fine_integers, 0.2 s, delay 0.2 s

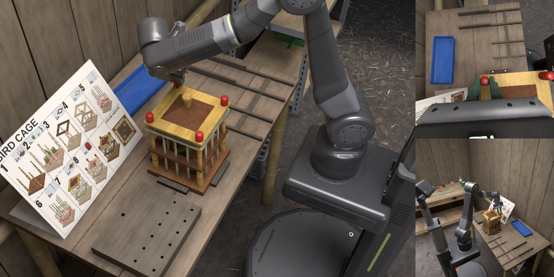R 536 79 218, 0 -41 -91, -100 0 0, 20. Base. Camera 10 929 1081, 30 -60 -75, -89 -45 0
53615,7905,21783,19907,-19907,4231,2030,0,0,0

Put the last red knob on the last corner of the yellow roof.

53553,7887,20676,19917,-19918,4228,0,-4,-6,-2
